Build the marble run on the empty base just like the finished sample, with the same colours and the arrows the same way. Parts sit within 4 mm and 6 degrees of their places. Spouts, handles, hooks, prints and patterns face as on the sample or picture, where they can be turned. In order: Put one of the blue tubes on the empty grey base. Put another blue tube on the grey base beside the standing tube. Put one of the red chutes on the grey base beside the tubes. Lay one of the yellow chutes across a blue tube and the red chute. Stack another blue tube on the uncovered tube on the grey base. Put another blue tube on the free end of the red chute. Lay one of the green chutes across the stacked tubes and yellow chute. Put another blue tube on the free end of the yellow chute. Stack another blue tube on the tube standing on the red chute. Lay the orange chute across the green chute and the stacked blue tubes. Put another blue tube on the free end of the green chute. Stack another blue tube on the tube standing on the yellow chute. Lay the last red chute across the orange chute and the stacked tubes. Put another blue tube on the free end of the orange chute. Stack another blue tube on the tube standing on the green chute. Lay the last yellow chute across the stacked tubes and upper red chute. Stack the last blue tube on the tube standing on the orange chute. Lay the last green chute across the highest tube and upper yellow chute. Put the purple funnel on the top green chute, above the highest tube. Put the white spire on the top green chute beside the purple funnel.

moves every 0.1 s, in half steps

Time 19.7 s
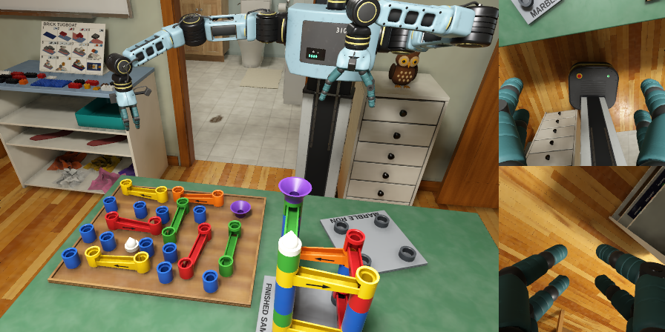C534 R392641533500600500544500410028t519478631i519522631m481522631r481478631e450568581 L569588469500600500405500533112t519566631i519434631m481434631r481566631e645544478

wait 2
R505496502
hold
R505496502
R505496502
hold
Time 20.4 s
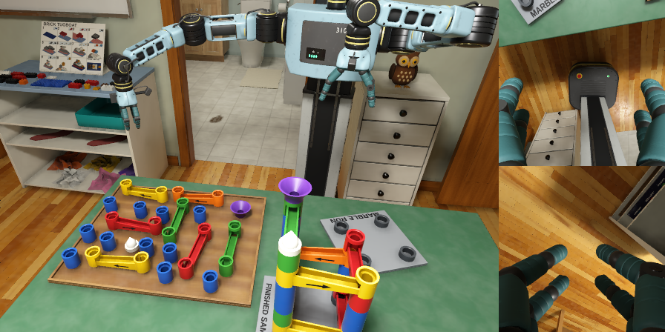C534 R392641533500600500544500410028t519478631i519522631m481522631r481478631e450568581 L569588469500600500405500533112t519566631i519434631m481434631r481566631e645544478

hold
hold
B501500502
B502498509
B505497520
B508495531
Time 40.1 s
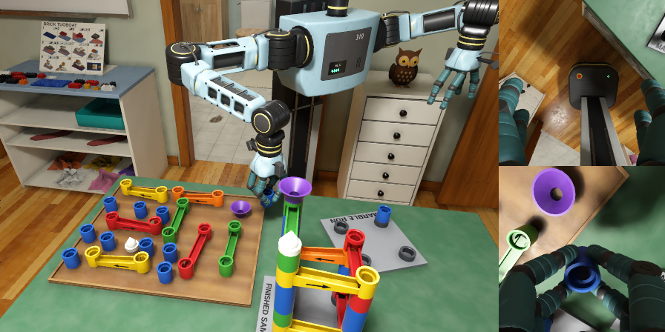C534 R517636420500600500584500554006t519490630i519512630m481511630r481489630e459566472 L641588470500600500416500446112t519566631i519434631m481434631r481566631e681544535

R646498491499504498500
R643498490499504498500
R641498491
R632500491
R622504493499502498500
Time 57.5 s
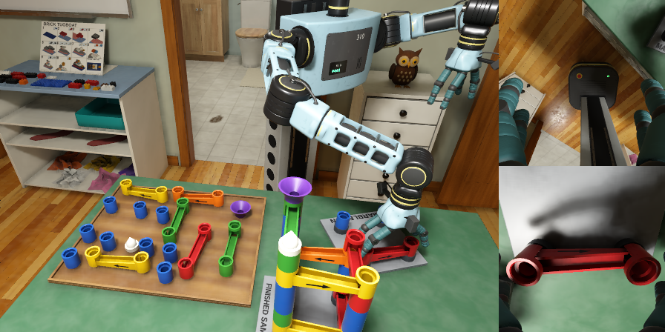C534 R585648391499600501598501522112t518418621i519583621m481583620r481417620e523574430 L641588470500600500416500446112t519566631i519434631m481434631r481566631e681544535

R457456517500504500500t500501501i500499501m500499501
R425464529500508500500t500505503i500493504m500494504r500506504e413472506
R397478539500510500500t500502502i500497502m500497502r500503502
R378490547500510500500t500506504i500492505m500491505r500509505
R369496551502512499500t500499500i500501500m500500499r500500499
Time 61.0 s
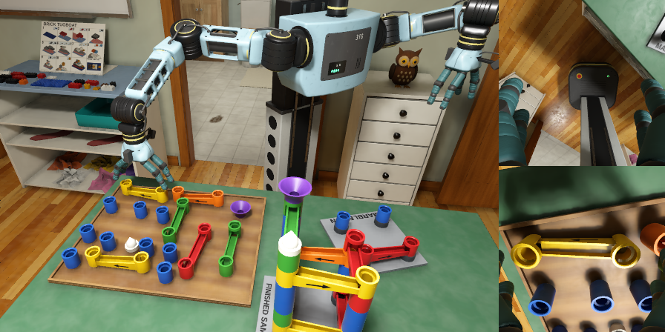C534 R424645450500600500596500472112t518420622i519580623m481580622r481420622e455561513 L641588470500600500416500446112t519566631i519434631m481434631r481566631e681544535

hold
hold
R499498503501500502500
hold
hold
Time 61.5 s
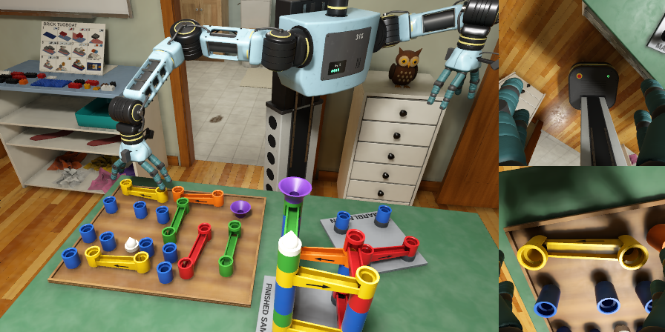C534 R423646450500600500596500471112t518420622i519580623m481580622r481420622e455561513 L641588470500600500416500446112t519566631i519434631m481434631r481566631e681544535

hold
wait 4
R502504504
R502510504
R505520504e499498494
R505530504499502498500e497494486
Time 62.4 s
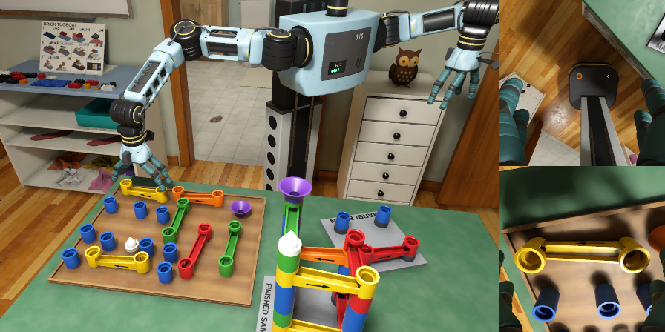C534 R423648451500600500596500471112t518420622i519580623m481580622r481420622e455561513 L641588470500600500416500446112t519566631i519434631m481434631r481566631e681544535

R502534504e497492481
R502532504t500506504i500493504m500495504r500505504e497502486
R499524503t500512508i500488508m500489508r500511508
R501516502t500509506i500491506m500491506r500509506
Rt500503501i500495502m500495502r500505502
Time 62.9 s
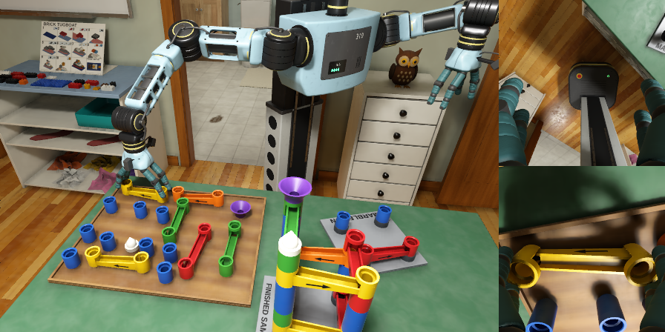C534 R423653451500600500596500470112t519426627i519575627m481575627r481425627e455561510 L641588470500600500416500446112t519566631i519434631m481434631r481566631e681544535

Rt500504501i500490504m500491503r500509503
R501506502t500505502i500489504r500510504
Ri500490504
hold
Rt499506502r500510504
Ri500492503
hold
R501498502
R501486502
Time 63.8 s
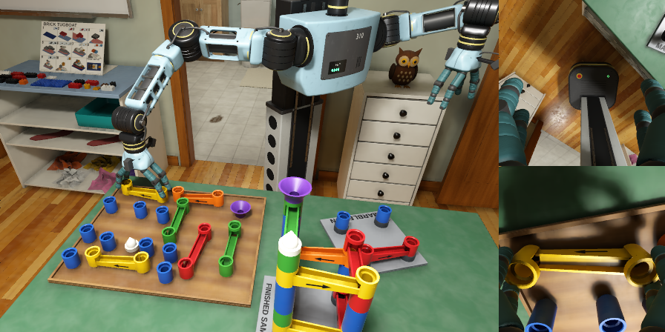C534 R423653451500600500596500471112t519427626i519574626m481574626r481426626e455561510 L641588470500600500416500446112t519566631i519434631m481434631r481566631e681544535

R501466502
R503438501
R519418497501492502500
R544408489501482502500e511460526
R572422479500470500500e510464520
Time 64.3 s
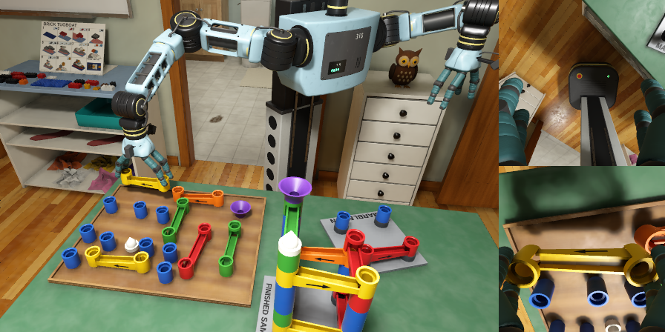C534 R427640450500600500597501476112t519427626i519574626m481574626r481426626e456555513 L641588470500600500416500446112t519566631i519434631m481434631r481566631e681544535

R597448470500460500500e507474510
R614472464500452500500e504480498
R622488462500450500500e499490485
R626496460499448498500
R628498459499448498500
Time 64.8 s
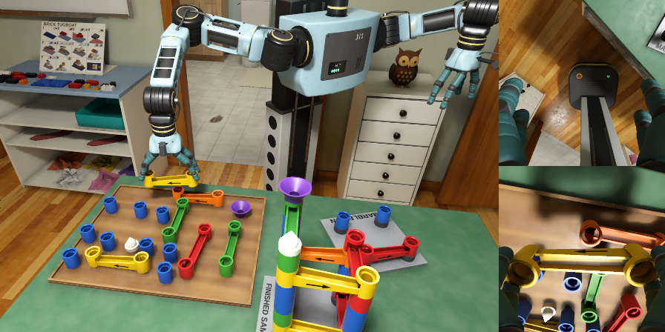C534 R449635442499600500600501508112t519427626i519574626m481574626r481426626e457551513 L641588470500600500416500446112t519566631i519434631m481434631r481566631e681544535

R628498459499448498500
R626498460501448497500e491504448
R626498460501448497500e491510446
R626498460499448498500e492514437
R626498460499448498500e493516429
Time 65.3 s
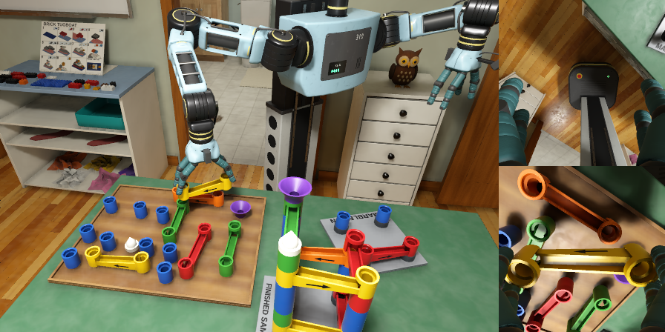C534 R474635433499600500590501543112t519427626i519574626m481574626r481426626e455551503 L641588470500600500416500446112t519566631i519434631m481434631r481566631e681544535

R625498463499448498500e497518420
R625498463499448498500e502522411
R626498460499448498500e507526404
R626496460499448498500e513530399
R626496460499450498500
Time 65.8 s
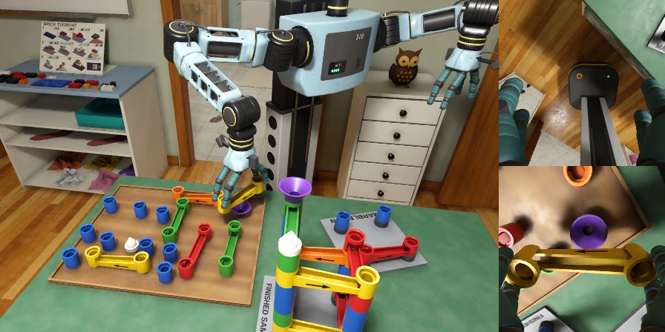C534 R500635425499600500569500572112t519427626i519574626m481574626r481426626e456556485 L641588470500600500416500446112t519566631i519434631m481434631r481566631e681544535

R624496461500450500500
R624498461500448500500
R626498460499448498500
R626498460499448498500
R625496463499448498500
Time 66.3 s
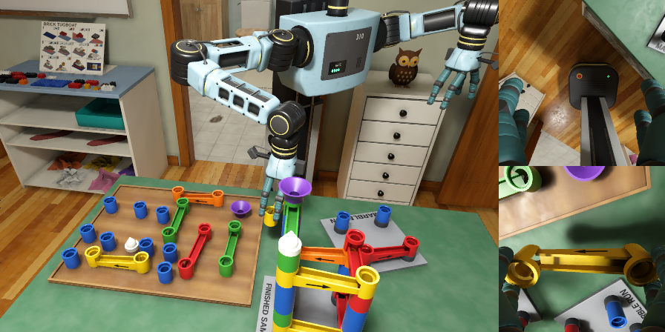C534 R524635416499600501539500592112t519427626i519574626m481574626r481426626e464563463 L641588470500600500416500446112t519566631i519434631m481434631r481566631e681544535

R625496463499448498500
R625496463499450498500
R622498462499450498500
R617498465497452499500
R607498468497456499500
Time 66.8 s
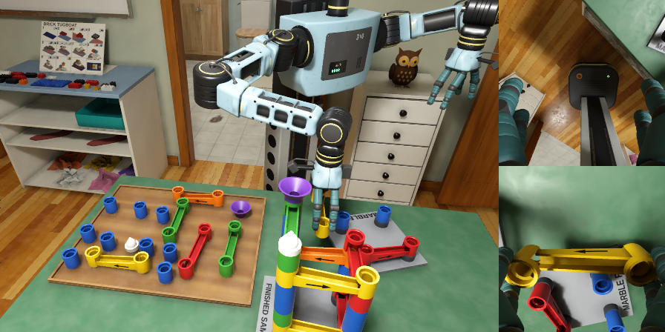C534 R549635408499600501505499600112t519427626i519574626m481574626r481426626e480570445 L641588470500600500416500446112t519566631i519434631m481434631r481566631e681544535

R595496471497462499500e583512446
R584496475499466498500e577510456
R570496478499472498500
R558496482499476498500
R543498487497482499500
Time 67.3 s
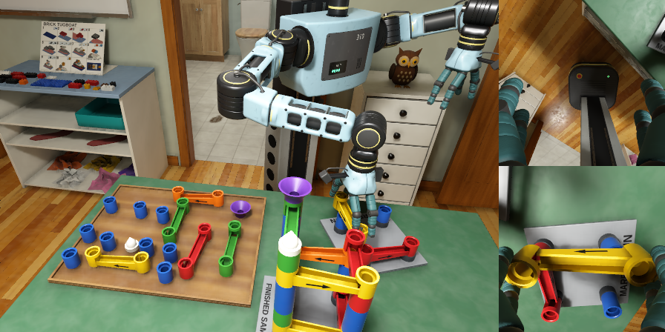C534 R564635403500600501483499599112t519427626i519574626m481574626r481426626e494573436 L641588470500600500416500446112t519566631i519434631m481434631r481566631e681544535

R532498493498486501500i501491504m501492503r501509504
R521498496
hold
R504498500499498498500
hold
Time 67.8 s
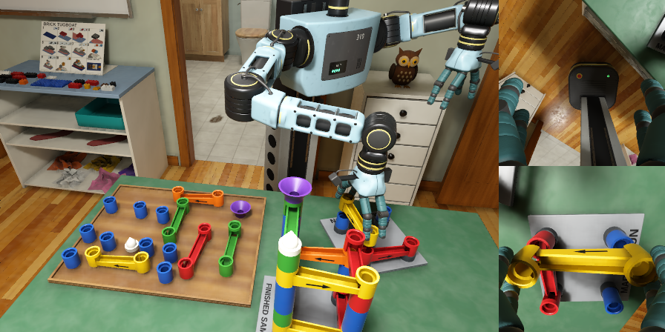C534 R568635402500600500479500598112t519427626i519574626m481574626r481426626e499574434 L641588470500600500416500446112t519566631i519434631m481434631r481566631e681544535

hold
hold
R499504503
R498510501500502500500
R498516501
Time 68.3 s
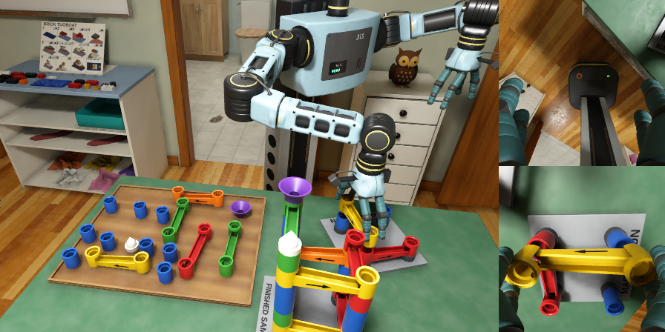C534 R568636402500600500479500598112t519427626i519574626m481574626r481426626e498574435 L641588470500600500416500446112t519566631i519434631m481434631r481566631e681544535

R498520501
R499522503
R499520503t498506503i501491504m501493504r501509504
R499518503
R499516503i501491504m501492504r501509504
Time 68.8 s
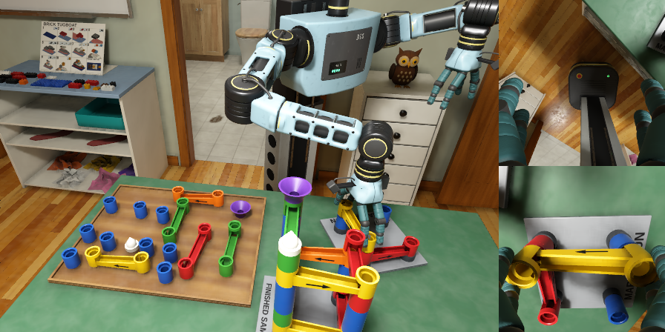C534 R567640402500600500479500598112t518427627i519574626m481575626r481426626e499575435 L641588470500600500416500446112t519566631i519434631m481434631r481566631e681544535

R499516503
R499518503
R499518503
R500520504
R499520503
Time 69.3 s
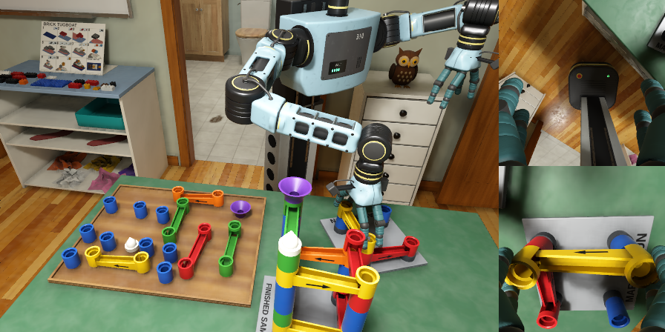C534 R567641402500600500479500598112t518426626i519574626m481575626r481425626e499576435 L641588471500600500416500446112t519566631i519434631m481434631r481566631e681544535

R499518503t501505502i500490504m500490504
R499510503
R499504503
R499502503
hold
hold
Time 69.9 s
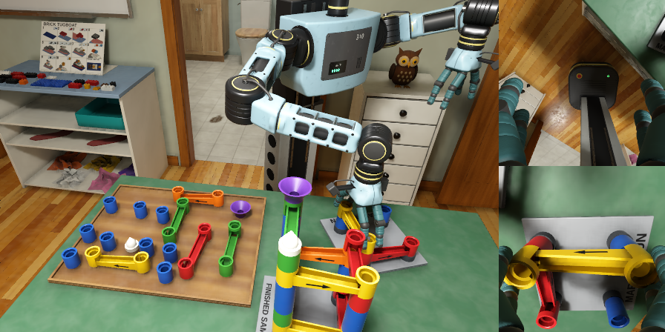C534 R567641402500600500479500598112t520426626i519574626m481574626r481425626e499576435 L641588470500600500416500446112t519566631i519434631m481434631r481566631e681544535

hold
Rt499503501i500495502m500496502r500505502
Rt499500500i500501500m500501500r500501500
R501502502t500498498i500502498m500502498r500498498
Rt500496497i500504497m500504497r500496497
Rt500493496i500506496m500507495r500493496
Rt500492496i500508496m500508495r500493496
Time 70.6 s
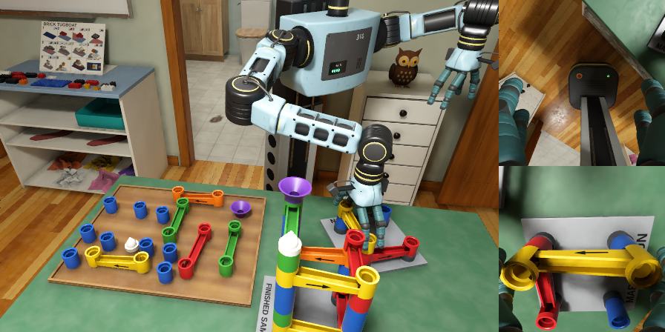C534 R568642402500600500479500598112t519420622i519579623m481579623r481420622e499576435 L641588470500600500416500446112t519566631i519434631m481434631r481566631e681544535

R499498503t499495498m500506497r500495498
Ri500503498m500503499r500498499
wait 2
R499496503
hold
R499490503
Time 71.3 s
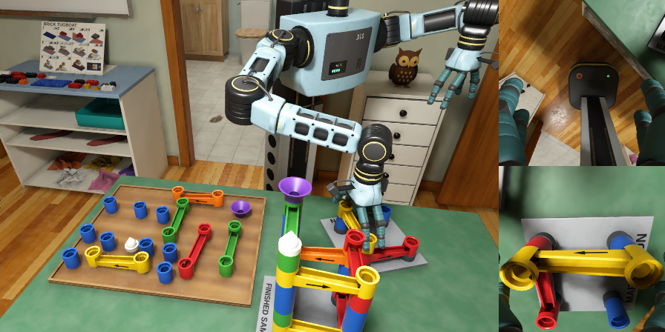C534 R567641402500600500479500598112t518417621i519583620m481584621r481417621e499576435 L641588470500600500416500446112t519566631i519434631m481434631r481566631e681544535

R499480503
R493466504
R479450506
R452450511t500510506i500487508m500490506r500511507
R419460517
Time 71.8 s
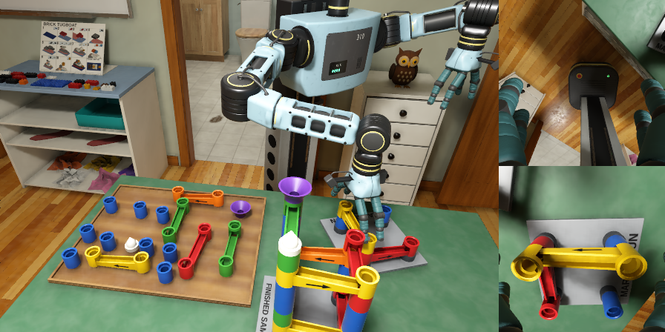C534 R565635402500600500479500598112t518419622i519581622m481582622r481418622e495573436 L642588470500600500416500446112t519566631i519434631m481434631r481566631e681544535

R388480523t500510506r500510506
R371496528t500512506i500489506m500487507r500513506
R364504529t500511505i500490504m500487506r500512505
R363508530t500511503i500491502m500488504r500511503
R363510530t500512501i500486501m500489502r500511502
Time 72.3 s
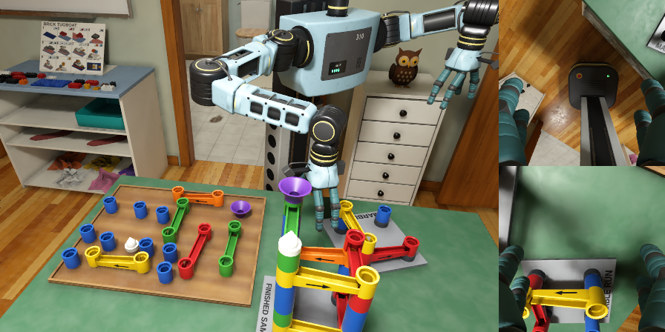C534 R540633407501600500479500598111t518436631i519564631m481565631r481436631e476569448 L641588470500600500416500446112t519566631i519434631m481434631r481566631e681544535

R363510530t500512500i500487500m500487500r500513500
R363510530t500512500i500488500m500488500r500513500
R363510530t500512500i500488500m500489500r500512500
R363510530501502502500t500512500i500488500m500489500r500512500e450468591
R364510529t500512500i500488500m500488500r500512500e458474589
